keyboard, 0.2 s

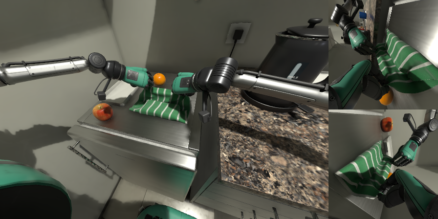R 64 287 383, 21 74 64, -95 0 32, 0, tips 15 32 124, 20 46 124, 4 45 125, -12 47 122, -28 49 109. L -97 285 444, 21 74 64, -95 -1 32, 1, tips 14 -27 124, 20 -41 122, 4 -44 124, -13 -46 122, -27 -49 109. Base. Camera 1210, -5 70 71, 100 7 0

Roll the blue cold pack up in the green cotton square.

R> a6 r4 s24 i7 l2 thumb 0 2 -1 index 0 -1 0 middle 0 -1 -1 L> a9 r4 s25 i7 l3 x1 thumb 0 -2 -1 middle 0 1 0
